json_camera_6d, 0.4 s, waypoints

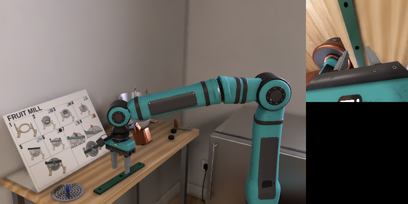R -124 253 1284, -1 95 31, -80 -19 56, 53. Camera 689, 1 -95 -31
{"arm": {"position": [-0.124, 0.253, 1.284], "rotation": [-0.595, 0.248, -0.765, -0.804, -0.191, 0.563], "gripper": 0.053}}

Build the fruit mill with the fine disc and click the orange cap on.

{"arm": {"position": [-0.124, 0.284, 1.295], "rotation": [-0.595, 0.247, -0.765, -0.804, -0.192, 0.563], "gripper": 0.053}}
